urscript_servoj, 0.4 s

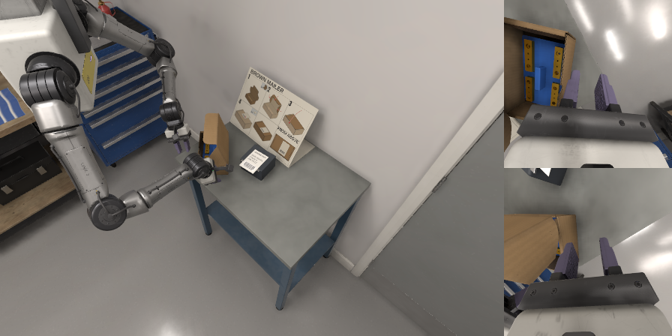R joints 3 37 -27 103 40 -60 33, 435 -256 944, 36 30 -88, -4 -94 -34, 38. L joints 48 16 -100 102 37 -56 -5, 326 -87 959, 9 -42 -90, -97 16 -17, 28. Torso joints 584. Base. Camera 412 -1005 1949, 14 59 -79, 97 -25 -1
servoj([0.0477, 0.6533, -0.4698, 1.7980, 0.7059, -1.0451, 0.5815]) # right
rq_move(153) # right
servoj([0.8338, 0.2710, -1.7404, 1.7746, 0.6471, -0.9789, -0.0838]) # left
rq_move(180) # left
set_torso([0.584])
set_base([0.000, 0.000, 0.0000])

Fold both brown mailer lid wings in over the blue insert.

servoj([-0.0266, 0.7130, -0.4695, 1.9511, 0.5263, -0.9270, 0.5169]) # right
rq_move(183) # right
servoj([0.6875, 0.5573, -1.6388, 2.0026, 0.3687, -0.8518, 0.0963]) # left
rq_move(184) # left
set_base([0.000, 0.000, -0.0001])
